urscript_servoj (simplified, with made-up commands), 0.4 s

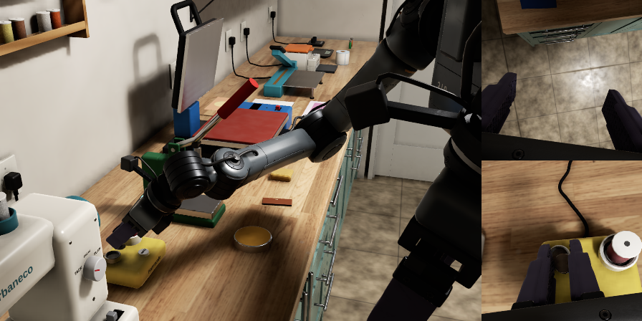R joints 31 19 -48 88 15 -74 -133, 648 -152 91, 67 -20 -71, -27 -96 1, 19. L joints 38 119 -19 133 -68 34 -88, 321 411 386, 23 -21 -95, -63 -78 2, 94. Torso joints 556. Base. Camera 464 713 643, -6 -91 -42, -100 6 0
right: servoj([0.5350, 0.3302, -0.8372, 1.5321, 0.2698, -1.2834, -2.3182])
right: rq_move(203)
left: servoj([0.6651, 2.0821, -0.3360, 2.3231, -1.1887, 0.5947, -1.5378])
left: rq_move(0)
set_torso([0.556])
set_base([0.000, 0.000, 0.0000])

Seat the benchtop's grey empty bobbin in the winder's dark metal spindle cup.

right: servoj([0.5524, 0.2837, -0.8204, 1.4501, 0.2861, -1.2435, -2.3544])
right: rq_move(213)
left: servoj([0.6668, 2.0819, -0.3389, 2.3228, -1.1880, 0.5947, -1.5389])
